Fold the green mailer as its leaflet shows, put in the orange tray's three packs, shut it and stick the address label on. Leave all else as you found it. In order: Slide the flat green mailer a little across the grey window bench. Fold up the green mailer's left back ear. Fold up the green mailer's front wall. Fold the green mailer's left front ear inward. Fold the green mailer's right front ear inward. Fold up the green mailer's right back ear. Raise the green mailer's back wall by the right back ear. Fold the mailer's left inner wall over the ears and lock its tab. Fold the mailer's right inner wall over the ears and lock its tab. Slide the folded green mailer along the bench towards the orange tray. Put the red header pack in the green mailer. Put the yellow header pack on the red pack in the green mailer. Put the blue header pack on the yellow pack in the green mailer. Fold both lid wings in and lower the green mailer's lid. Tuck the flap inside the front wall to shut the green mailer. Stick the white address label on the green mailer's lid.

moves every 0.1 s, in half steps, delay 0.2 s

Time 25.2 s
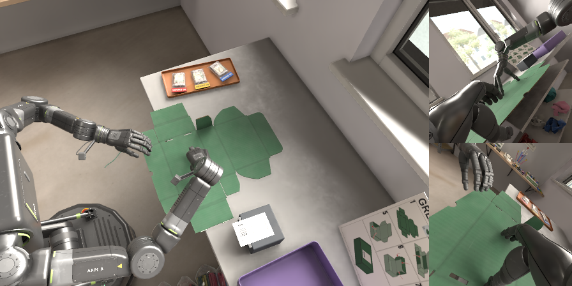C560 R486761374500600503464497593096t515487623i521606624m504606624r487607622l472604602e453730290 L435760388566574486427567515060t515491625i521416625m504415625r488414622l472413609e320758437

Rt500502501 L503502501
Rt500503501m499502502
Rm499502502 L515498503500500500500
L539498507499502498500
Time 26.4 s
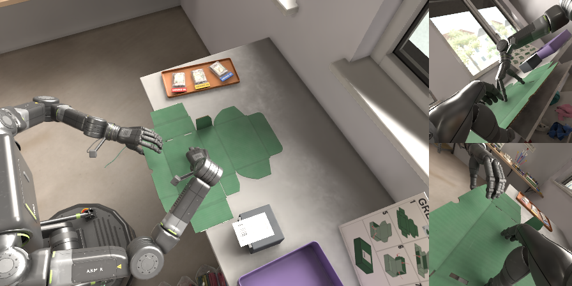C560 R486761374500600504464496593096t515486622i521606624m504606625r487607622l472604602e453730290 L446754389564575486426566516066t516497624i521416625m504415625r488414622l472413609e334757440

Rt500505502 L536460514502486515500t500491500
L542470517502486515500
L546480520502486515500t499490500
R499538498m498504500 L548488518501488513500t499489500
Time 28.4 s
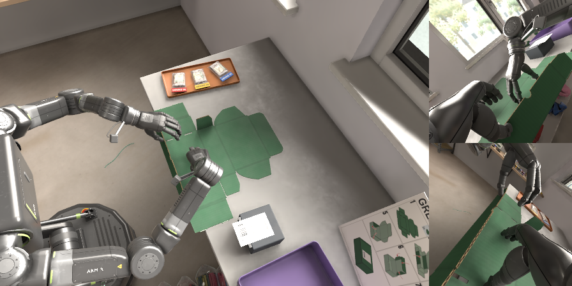C560 R486761374500600504464497593096t515488623i521606624m504606625r487607622l472604602e454730290 L460742395541591495410541515055t515486624i521416625m504415625r488414622l472413609e363746443

L449502516495568503500t499503500
L447508524491568496500t500504500
L445518532483564487500
Rm499504501 L448528542474554478500
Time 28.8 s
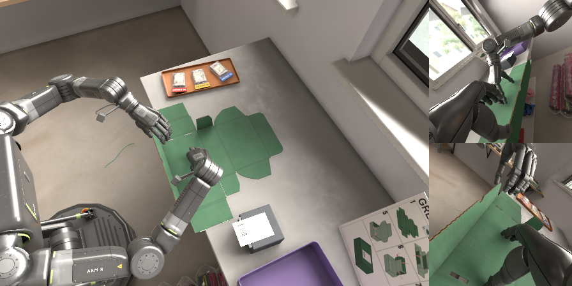C560 R486761374500600504464497593096t515488623i521606624m504606625r487607622l472604602e454730290 L450741396528594480424534555057t515488624i521416625m504415625r488414622l472413609e356737450

Rt499505501 L454538548462538471500
L465544551454522469500
L476538539461508476500
L490524522479502487500
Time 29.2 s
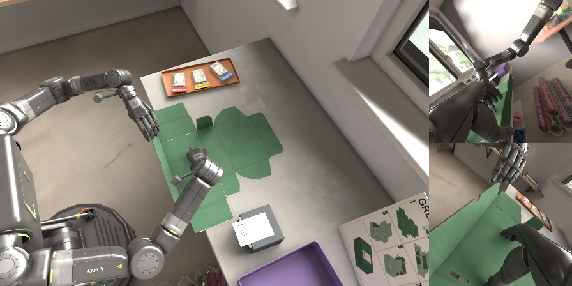C560 R486761374500600504464497593096t515488623i521606624m504606625r487607622l472604602e454730290 L439745403529584454455555571060t515490624i521416625m504415625r488414622l472413609e345743450

Rt499507502
hold
Rt500508502
hold
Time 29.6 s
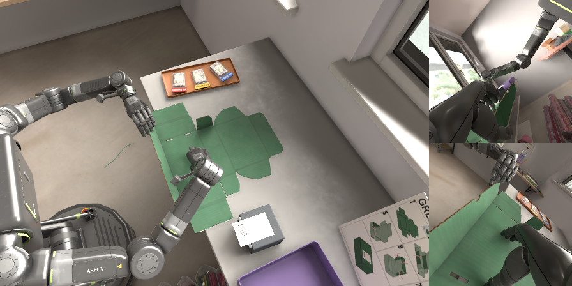C560 R486761374500600504465497593096t515487623i521606624m504606625r487607622l472604602e453730290 L436749407536570439466571561060t515490624i521416625m504415625r488414622l472413609e340751445

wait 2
Rt499506501 L504504502
hold
Rt499505501
hold
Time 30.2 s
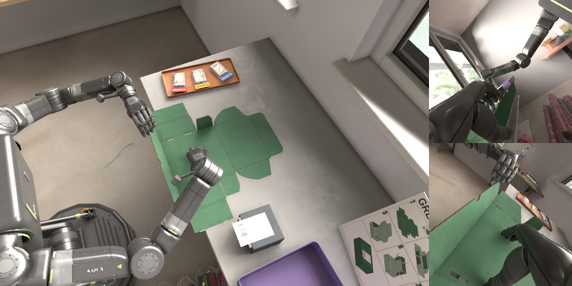C560 R486761373500600504464497593096t515487622i521606624m504607625r487607622l472604602e454730290 L436750407536571439465571561060t515490624i521416625m504415625r488414622l472413609e340751445

Rm499503501
hold
hold
hold
hold
hold
hold
Rm499502501
hold
hold
hold
hold
Rt498505501
hold
hold
hold
hold
hold
hold
hold
hold
hold
Rm498501501
hold
hold
hold
hold
hold
Rm499501501
hold
hold
Rm499501502
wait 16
Rm500501501
hold
hold
hold
L522500506501502502500
L540496514
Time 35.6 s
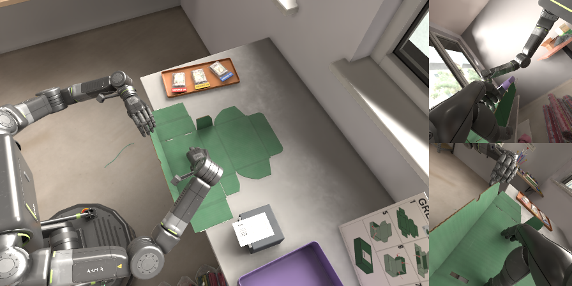C560 R486761374500600504465497593096t515487622i521606624m504607625r487607622l472604602e454730290 L436750407536570439465571561060t515490624i521416625m504415625r488414622l472413609e340751445

Rm499501501 L549490517500502500500
L546488520500502500500
L548488518500504500500
L551492512500506500500
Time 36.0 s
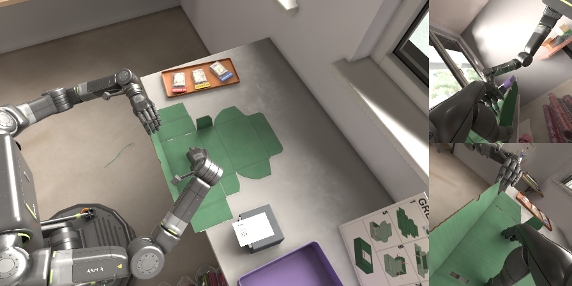C560 R486761374500600504465497594096t515487622i521606624m504607625r487607622l472604602e454730290 L442749410535571438466571562060t515490624i521416625m504415625r488414622l472413609e347750445

L553496504500506500500
Rm499500501 L554498497500506500500
L550498487500506500500
L545498478500506500500t498500500
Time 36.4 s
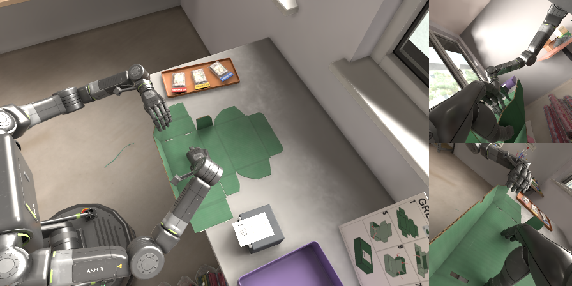C560 R486761374500600503465497593096t515487622i521606624m504607625r487607622l472604602e454730290 L452747412532571437468571563060t516491624i521416625m504415625r488414622l472413609e360748442

Rm499500502 L539496468500506500500t498500500
L531494461500508500500
L521492456502514499500t498500500
L511492455500518500500e531488486
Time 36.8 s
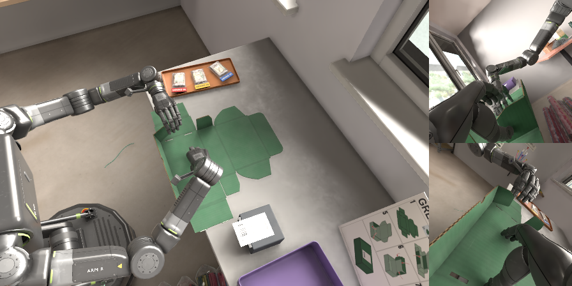C560 R486761374500600503465497593096t515487622i521606624m504607625r487607622l472604602e454730291 L461746408529570435471571564061t516491624i521416625m504415625r488414622l472413609e371745438

L501494451500520500500t499499500
L493498453500520500500
L485502453500520500500t500498500
L479504459500520500500
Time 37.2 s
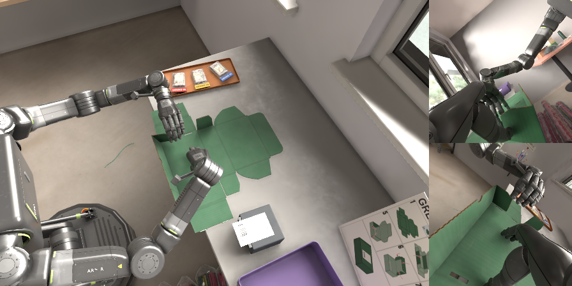C560 R486761374500600503465497593096t515487622i521606624m504606625r487607622l472604602e454730291 L463745398521571433479571567062t514492624i521416625m504415625r488414622l472413609e378743435

L475506466500518500500
Rm499500502 L474508471498516501500t501498500
L475508477498512501500t501498500
L479508484500510500500
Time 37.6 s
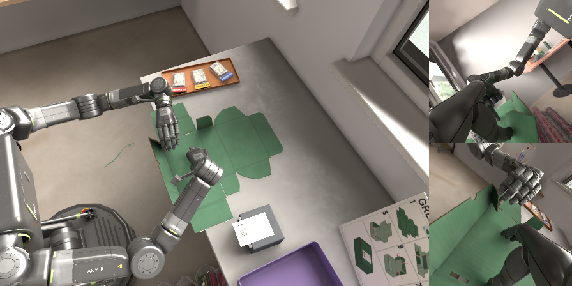C560 R486761374500600503465497593096t515487622i521606624m504606625r487607622l472604602e454730291 L459745389512571431489570570061t513492624i521416625m504415625r488414622l472413609e380744432

L487504494t502498500
L498502501
Rm498500502 L520494518498490501500
R498534497 L538490533498482501500t502500500
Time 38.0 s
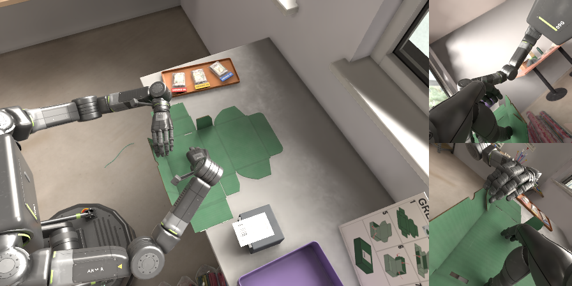C560 R486761374500600504465497593096t515487622i521606624m504606625r487607622l472604602e454730290 L455747385507571430494571571060t514491624i521416625m504415625r488414622l472413609e379746432

R500512493 L543490549500474500500
R503484489t498505500 L536494558500472500500t501501500
R502454487 L518500566500470500500t500501500e474492527
R501426486t500499500m500498500 L500500567500470500500t499501500
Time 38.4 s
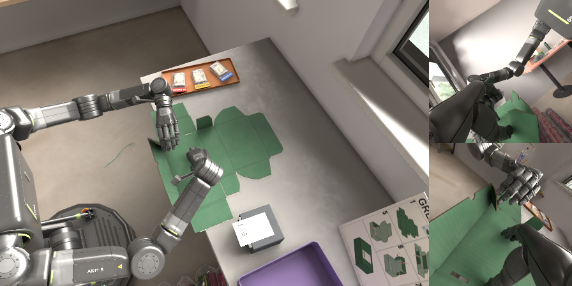C560 R486761373500600503464497593096t515489623i521606624m504608626r487607622l472604602e454730290 L461745391514571431486571569059t516489624i521416625m504415625r488414622l472413609e380745433

R500416472502502499500t502496501m501499499e514462480 L483496558503472501500
R500424456508502502500t502496500m502500498 L476492546504472502500
R505442430516504507500 L483472526509460508500
R505458409524506509500 L494450506516448512500
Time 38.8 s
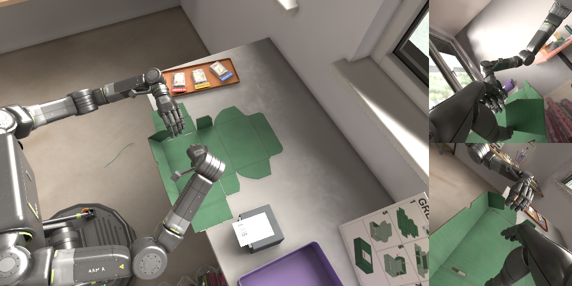C560 R487749370500600502465499594096t514490623i521606624m503606627r487607622l472604602e456724288 L463745405528571435471571565060t515490624i521416625m504415625r488414622l472413609e372744439

R503468394527506510500 L499438491518442515500
R499472392529506511500 L505444481517442518500
R487478399530506512500 L516462463520448526500
R472486408532508511500 L528486444520452535500
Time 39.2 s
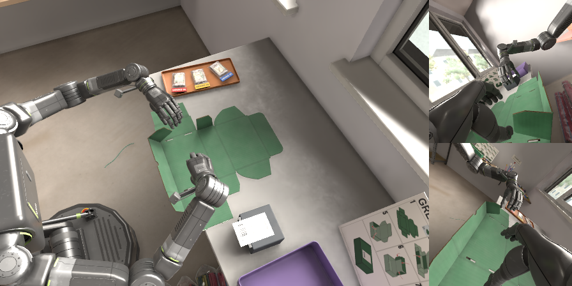C560 R487738353495598517469483593096t515488623i521606624m504606625r487607622l472604602e455727271 L462737409541579455445561557060t515490624i521416625m504415625r488414622l472413609e359742447

R445500433532506511500e446548404 L538502434520456539500
R422512457531506510500 L540514433521458541500
R415524478529506511500 L533532449519470537500
R422534485529504511500 L520552467515484530500
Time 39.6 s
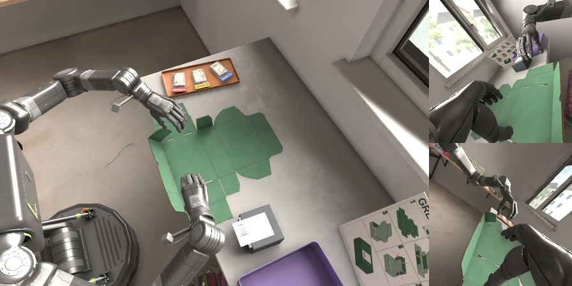C560 R481735336490591540475459588096t515488623i521606624m504606625r487607622l472604602e446737249 L467734400532593482416537540060t515490624i521416625m504415625r488414622l472413609e367729450

R444546500528502509500 L511566482510498524500
R468558512526502508500 L506570490508504521500
R485562518522500506500 L504568495507506519500
R493556516519500505500 L502562496505506516500
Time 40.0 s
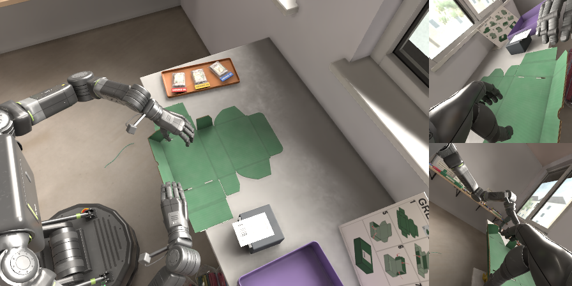C560 R466741333486580559481440578096t515488623i521606624m504606625r487607622l472604602e431749237 L471744392511599496406512531060t515490624i521416625m504415625r488414622l472413609e381726442

R497534511511500503500 L501536497502504508500
hold
L497498499500500500500
hold
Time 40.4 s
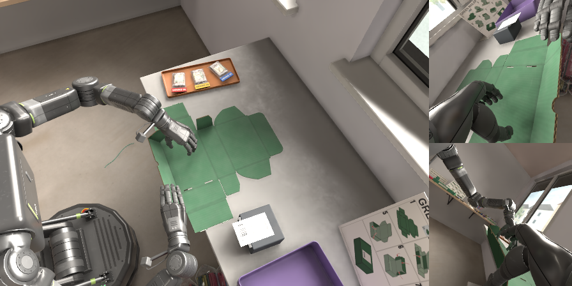C560 R464752337484571569484429569096t515488623i521606624m504606625r487607622l472604602e423758240 L472756391500600500406500535060t515490624i521416625m504415625r488414622l472413609e384729439

R499498498500500500500
hold
hold
hold
